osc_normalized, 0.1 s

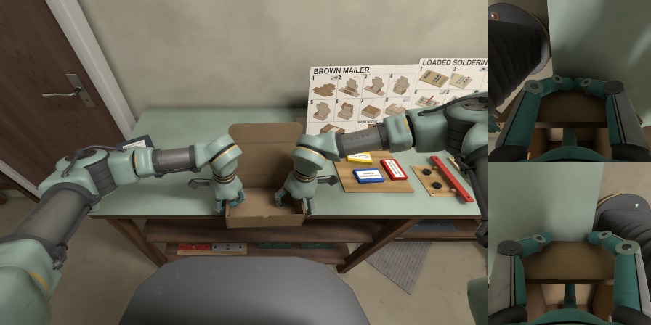R 449 -164 869, 1 -3 -100, -89 46 -2, 65, tips 0 -40 147, 35 20 146, -35 21 146. L 442 55 869, 0 1 -100, 84 53 1, 9, tips 0 14 142, 8 3 138, -12 -8 142. Base. Head 0 49. Camera 103 2 1460, 66 0 -75, 0 -100 0

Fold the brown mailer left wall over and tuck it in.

[0.000, 0.000, 0.000, 0.000, 0.000, 0.000, 0.02, 0.000, 0.000, 0.000, 0.000, 0.000, 0.000, 0.000, 0.000, 0.000, 0.000, -0.003, 0.031, 0.000, 0.000, 0.000, 0.90, 0.000, 0.000, 0.000, 0.000, 0.000, 0.000, 0.000, 0.000, 0.000, 0.000, 0.000, 0.000, 0.000, 0.000]
